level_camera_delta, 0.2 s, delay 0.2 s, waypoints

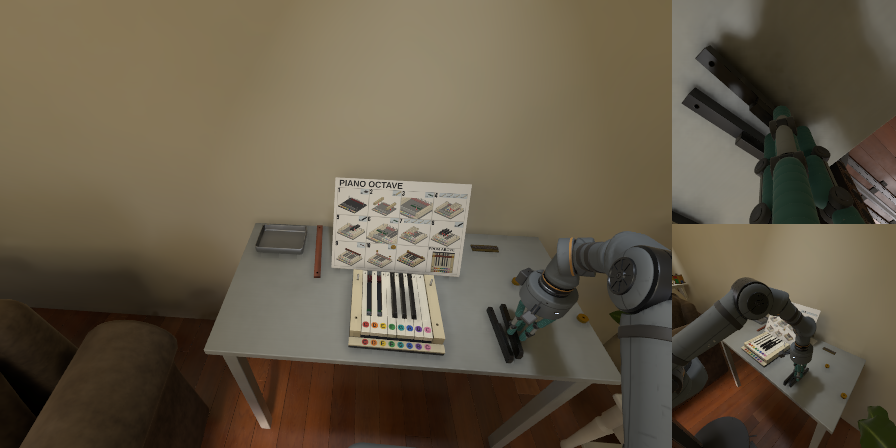R 489 761 421, 0 100 0, 99 0 -13, 18. Base. Camera 799, 0 67 75, 100 0 0

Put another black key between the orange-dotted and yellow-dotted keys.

R500500500500500500492 B499500500
